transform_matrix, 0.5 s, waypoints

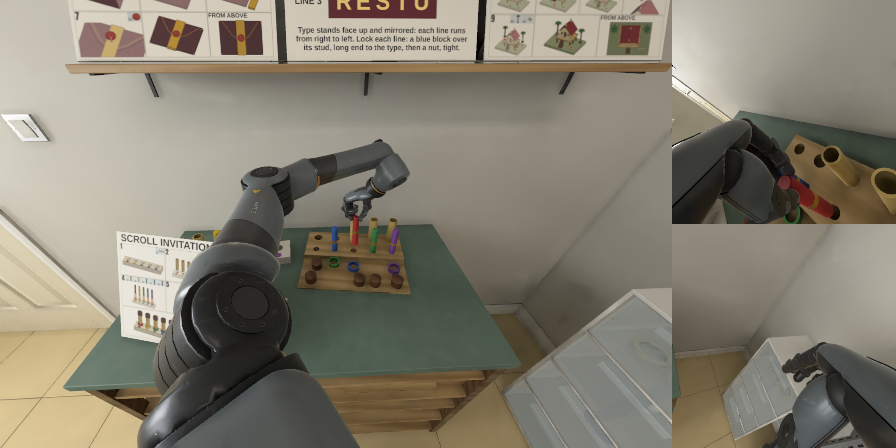R 543 -205 431, 0 0 -100, 100 0 0, 96, tips 17 -13 122, 29 106 123, 6 107 125, -18 107 121. L 555 530 186, -1 1 -100, 39 -92 -1, 13, tips 17 -31 123, 25 -61 125, 6 -61 124, -13 -41 59. Base. Head 52 37. Camera 104 69 636, 49 63 -60, 79 -62 0
right matrix: 0.001 1.000 -0.001 0.543 1.000 -0.001 0.000 -0.205 0.000 -0.001 -1.000 0.431; gripper: 0.096; thumb: 0.017 -0.013 0.122; index: 0.029 0.106 0.123; middle: 0.006 0.107 0.125; ring: -0.018 0.107 0.121
left matrix: 0.920 0.392 -0.010 0.555 0.392 -0.920 0.007 0.530 -0.007 -0.011 -1.000 0.186; gripper: 0.013; thumb: 0.017 -0.031 0.123; index: 0.025 -0.061 0.125; middle: 0.006 -0.061 0.124; ring: -0.013 -0.041 0.059
base: 0.000 0.000 0.000
head: 0.908 0.647

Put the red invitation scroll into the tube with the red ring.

right matrix: 0.001 1.000 0.000 0.543 1.000 -0.001 0.000 -0.205 0.000 0.000 -1.000 0.431
left matrix: 0.919 0.393 -0.013 0.519 0.393 -0.919 0.006 0.553 -0.009 -0.011 -1.000 0.278; gripper: 0.000; thumb: 0.019 -0.051 0.117; index: 0.024 -0.050 0.121; middle: 0.006 -0.052 0.120; ring: -0.013 -0.042 0.057
